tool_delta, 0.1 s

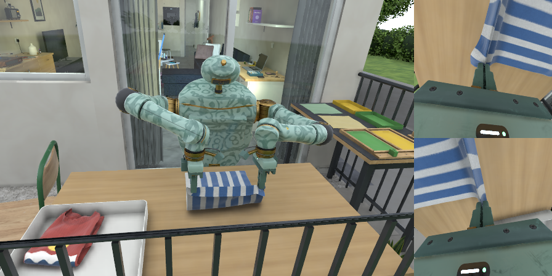R -25 549 732, -1 100 -7, 14 -6 -99, 3. L 221 549 769, 1 100 -7, -14 7 99, 2. Base. Camera 1461, 2 43 90, 100 -4 0

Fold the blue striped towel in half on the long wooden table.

R500500500500500500497 L500500500500500500498 B496500500
